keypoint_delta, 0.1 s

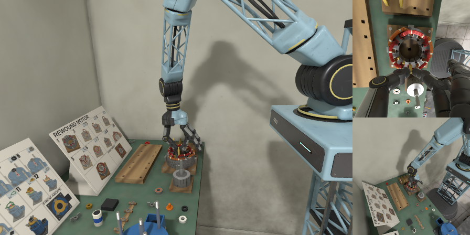R -5 409 867, 9 100 -1, 98 -9 -17, 2, tips 0 -14 175, 30 98 176, 0 11 177, -30 98 176. Base. Camera 1292, -1 30 95, 100 4 0

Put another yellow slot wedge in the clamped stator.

R500500500504500499495500501t500511496i500500500m500481491r500500500 B500500500
